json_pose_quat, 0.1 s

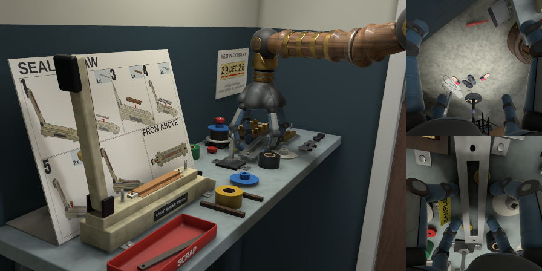R 459 -483 23, 0 0 -100, -65 76 0, 85, tips 0 -53 179, 52 0 179, 0 52 179, -53 0 179. L 679 408 285, 0 0 -100, 0 -100 0, 195, tips 0 110 179, 110 0 179, 0 -110 179, -110 0 179. Base. Camera 270 694 365, 28 -92 -26, -95 -30 5
{"right": {"position": [0.459, -0.483, 0.023], "rotation": [0.000, 0.345, -0.939, 0.000], "gripper": 0.085, "thumb": [0.000, -0.053, 0.179], "index": [0.052, 0.000, 0.179], "middle": [0.000, 0.052, 0.179], "ring": [-0.053, 0.000, 0.179]}, "left": {"position": [0.679, 0.408, 0.285], "rotation": [0.000, -1.000, 0.000, 0.001], "gripper": 0.195, "thumb": [0.000, 0.110, 0.179], "index": [0.110, 0.000, 0.179], "middle": [0.000, -0.110, 0.179], "ring": [-0.110, 0.000, 0.179]}, "base": [0.000, 0.000, 0.000]}

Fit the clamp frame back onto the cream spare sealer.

{"right": {"position": [0.459, -0.482, 0.023], "rotation": [0.001, 0.349, -0.937, 0.000], "index": [0.053, 0.000, 0.179], "ring": [-0.053, 0.000, 0.178]}}
